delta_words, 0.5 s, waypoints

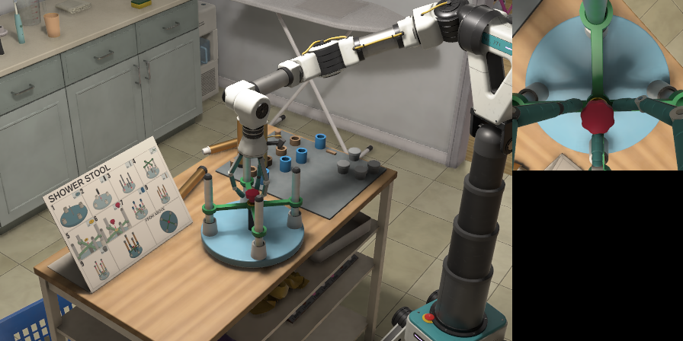R -7 1221 1790, 0 100 0, -39 0 -92, 44, tips 0 -29 198, 24 15 198, -26 14 199. Base. Camera 1383, 0 54 84, 100 0 0

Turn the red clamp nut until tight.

R up 4 ccw 19 open 5t500498501i502500500m498501501 B500500500
